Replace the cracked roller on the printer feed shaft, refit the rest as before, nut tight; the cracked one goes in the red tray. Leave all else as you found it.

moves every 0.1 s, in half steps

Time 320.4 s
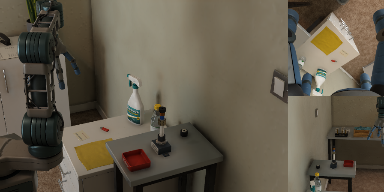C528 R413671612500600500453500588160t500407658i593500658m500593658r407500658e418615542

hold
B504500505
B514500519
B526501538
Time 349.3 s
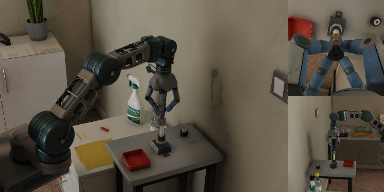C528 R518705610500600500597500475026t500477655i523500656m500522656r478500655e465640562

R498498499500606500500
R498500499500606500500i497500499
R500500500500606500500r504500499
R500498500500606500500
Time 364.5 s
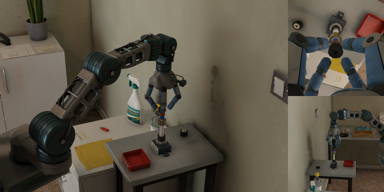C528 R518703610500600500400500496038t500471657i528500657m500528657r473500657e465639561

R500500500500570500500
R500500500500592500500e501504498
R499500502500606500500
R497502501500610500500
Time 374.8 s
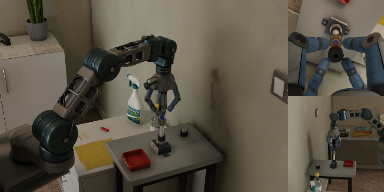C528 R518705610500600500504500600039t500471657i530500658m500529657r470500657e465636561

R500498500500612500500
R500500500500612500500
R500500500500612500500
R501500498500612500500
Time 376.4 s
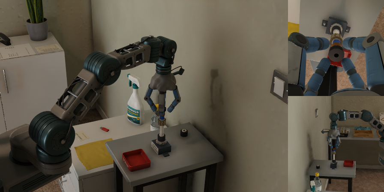C528 R518705610500600500489500401039t500471657i530500658m500529657r470500657e465640561

R499498497500570500500
R500500500500528500500
hold
R500500500
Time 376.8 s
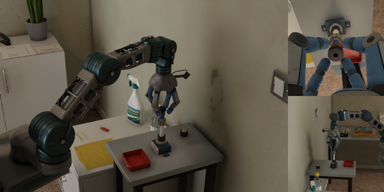C528 R518705610500600500450500414039t500471657i530500658m500529657r470500657e465640561

Rt500504501i495500500m500496501r504500501
Rt500510501m500491501r510500501
Ri494500500m500495500r510500500
Ri494500500m500494500r506500500
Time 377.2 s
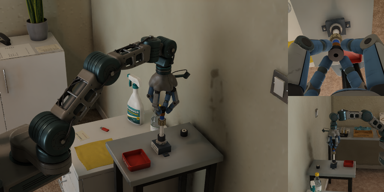C528 R518705610500600500450500413027t500477659i525500658m500523658r478500658e465640561

R500500500500498500500t500500499i494500500m500498500r501500500
Rt500506497i496500498m500494497r506500497
R498500499500494500500t500511495i489500495m500487494r514500494
R498500499500480500500t500513495i487500493m500485493r517500492
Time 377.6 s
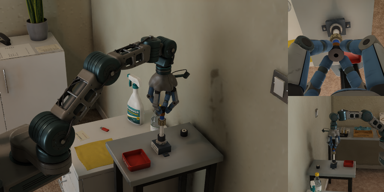C528 R518705610500600500452500412025t500478658i523500658m500522658r479500658e465640561

R500500500500460500500i486500493m500485493
R500498500500432500500t500513494i484500492m500483491r517500491e502504501
R498498499500408500500t500514493i483500491m500481490r519500490
R498498499500398500500t500516493i481500490m500479489r521500489
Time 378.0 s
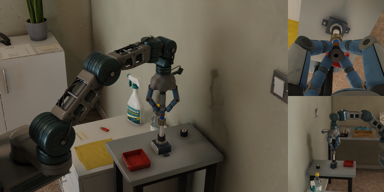C528 R518705610500600500506500400023t500479658i522500657m500521657r480500657e465640561

R500498500500394500500t500516492
R500498500500394500500
R500498500500394500500
R500498500500394500500
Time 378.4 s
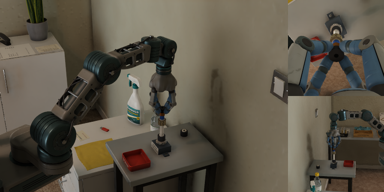C528 R518705610500600500568500426023t500479658i522500657m500521657r480500657e465639561

R500498500500394500500
R498498499500394500500
R498498499500394500500
R498498499500394500500
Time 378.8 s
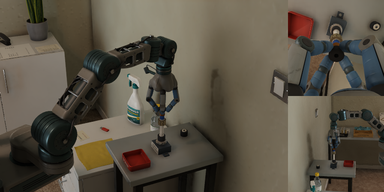C528 R518705610500600500600500505023t500479657i522500657m500521657r480500657e465638561

R497498501500394500500
R497498501500394500500
R497498501500394500500
R497498501500394500500
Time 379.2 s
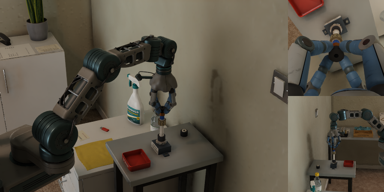C528 R518705610500600500574500567023t500479657i522500657m500521657r480500657e465637561

R497498501500394500500
R497498501499394502500
R497498501499394502500
R498498499500394500500
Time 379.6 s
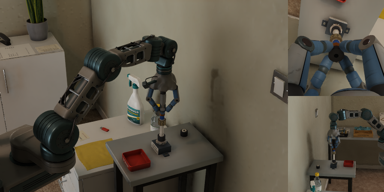C528 R518705610499600500496500600023t500479657i522500657m500521657r480500657e465637562

R497498498500394500500
R497498498500394500500
R497498498500394500500t500515493m499479489
R497498498500394500500
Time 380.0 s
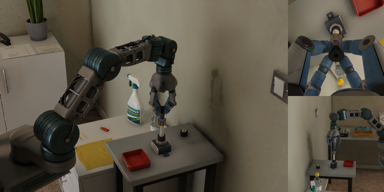C528 R518705610500600500433500575023t500479657i522500657m500521657r480500657e465636561

R497498498500394500500
R497498498500394500500
R498498499500394500500m499479489r522500488
R498498499500394500500m499479489
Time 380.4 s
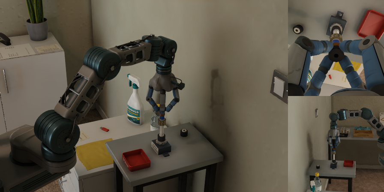C528 R518705610500600500400500496023t500479658i522500657m500521657r480500657e465635562

R498498499500398500500m499479489
R498498499500418500500m499479489
R499498497500442500500m498479489
R498498499500454500500m498479489
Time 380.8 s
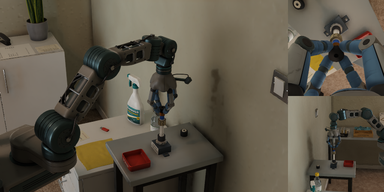C528 R518705610500600500417500444023t500479658i522500657m500521657r480500657e465635562

R498498499500458500500m498479489
R498498499498460499500m498479489
R499498497499474497500m498479488
Rt500513495i484500492m498482491r518500491
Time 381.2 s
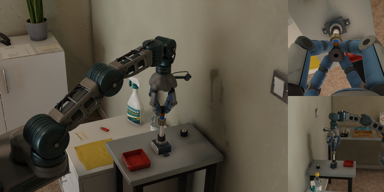C528 R518705610500600500432500427023t500479658i522500657m500521657r480500657e467650561

R499498497t500514493i482500490m498480489r520500489
Rt500513494i484500492m498482491r518500490
Rt500510495i487500494m499486493r515500493
Rt500503499i496500498m499495498r505500498
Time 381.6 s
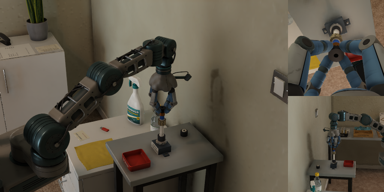C528 R518705610500600500432500426023t500479658i522500657m500521657r480500657e467649561

R498498499500504500500t500499500i501500500m500501500r499500500
R500498500500516500500t500497500i503500500m500503500r497500500
R500498500499530502500t500495500i505500500m500505500r495500500e509498501
R500500500499562502500t500492500i509500500m500509500r492500500
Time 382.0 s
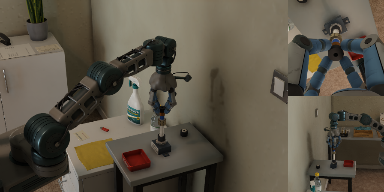C528 R518705610500600500421499439031t500474658i526500657m500525657r476500658e467648561

R500502500500590500500t500493499i507500500m500506500r493500500
R498500499500604500500t500497499i502500500r496500500e496502500
R499498502500606500500
R503500499500608500500t500501500
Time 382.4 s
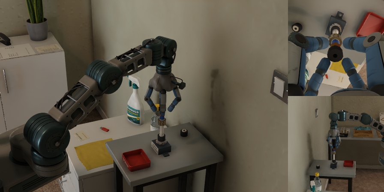C528 R518705610499600500401499510041t500469657i530500657m500530657r470500658e466647561

R499500502500608500500t500501500
R497498501498606499500e495466504
R500498500500606500500
R500500500500606500500
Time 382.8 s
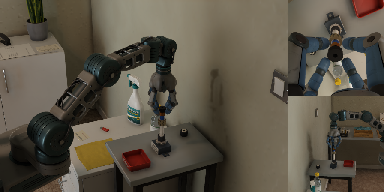C528 R518705610500600500438500578040t500470657i530500657m500530657r470500658e465641561

R501500498500606500500
R500500500500606500500
R502500501500608500500e502500501
R500498500500608500500
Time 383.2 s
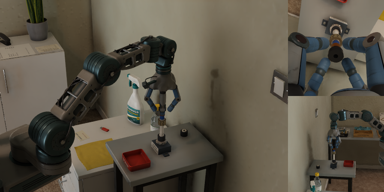C528 R518705610500600500502500600040t500470657i530500657m500530657r470500658e465640561

R500500500500606500500
R500500500500606500500e503502499
R500500500500606500500
R500500500500606500500
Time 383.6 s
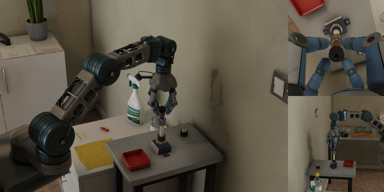C528 R518705610500600500579500562040t500470657i530500657m500530657r470500658e465640561

R500500500500606500500
R500500500500608500500e504504498
R500498500500608500500
R500500500500606500500
